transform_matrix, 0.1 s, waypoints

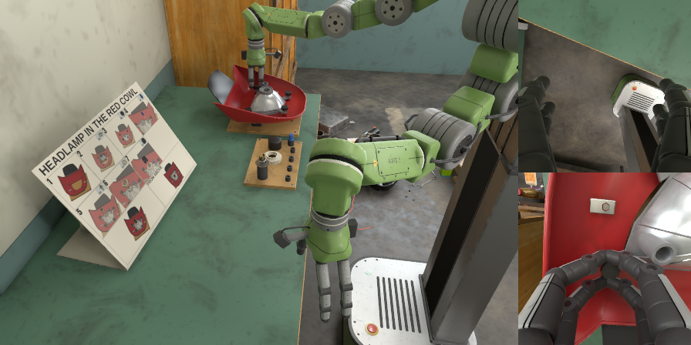R 643 -409 58, 0 0 -100, -12 99 0, 0, tips 19 -2 145, 18 6 146, -18 6 146, -18 -2 145. L 362 505 126, 0 0 -100, 36 -93 0, 126, tips 18 74 147, 18 -74 147, -18 -74 147, -18 74 147. Base. Camera 386 980 730, 14 -78 -61, -99 -17 -2
right matrix: -0.993 -0.122 0.001 0.643 -0.122 0.993 0.002 -0.409 -0.002 0.001 -1.000 0.058; gripper: 0.000; thumb: 0.019 -0.002 0.145; index: 0.018 0.006 0.146; middle: -0.018 0.006 0.146; ring: -0.018 -0.002 0.145
left matrix: 0.934 0.356 0.003 0.362 0.356 -0.934 0.002 0.505 0.003 -0.001 -1.000 0.126; gripper: 0.126; thumb: 0.018 0.074 0.147; index: 0.018 -0.074 0.147; middle: -0.018 -0.074 0.147; ring: -0.018 0.074 0.147
base: 0.000 0.000 0.000

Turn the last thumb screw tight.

right matrix: -0.916 0.401 0.005 0.642 0.401 0.916 0.003 -0.405 -0.003 0.005 -1.000 0.059; thumb: 0.019 0.038 0.108; index: 0.018 -0.048 0.085; middle: -0.018 -0.047 0.087; ring: -0.018 0.049 0.086
left matrix: 0.935 0.356 0.002 0.362 0.356 -0.935 0.000 0.506 0.002 0.000 -1.000 0.126
base: 0.000 0.000 0.001
